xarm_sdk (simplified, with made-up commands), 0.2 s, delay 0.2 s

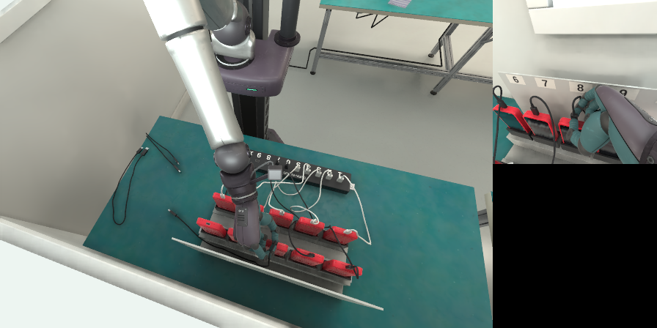R 602 272 193, 11 63 -77, 99 -7 8, 0, tips 18 37 107, 19 54 109, 7 45 62, -10 43 56, -22 42 51. Base. Camera 678 256 754, -42 -18 -89, -28 96 -6
arm.set_servo_cartesian([601.9, 271.5, 192.6, 174.0, -39.6, 89.7])
arm.set_gripper_position(0)
arm.move_thumb(18.5, 36.8, 106.7)
arm.move_index(19.2, 53.6, 109.0)
arm.move_middle(6.7, 45.2, 62.3)
arm.move_ring(-10.4, 42.9, 56.4)
arm.move_little(-21.6, 41.9, 51.1)
base.move(0.0, 0.0, 0.0)

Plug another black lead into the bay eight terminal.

arm.set_servo_cartesian([601.3, 270.9, 188.8, 174.1, -39.5, 90.6])
arm.move_thumb(20.4, 55.9, 94.3)
arm.move_index(23.0, 35.0, 95.0)
arm.move_middle(6.7, 45.2, 62.7)
arm.move_ring(-10.7, 42.9, 56.7)
arm.move_little(-21.2, 41.5, 51.1)
base.move(-0.1, 0.1, 0.0)
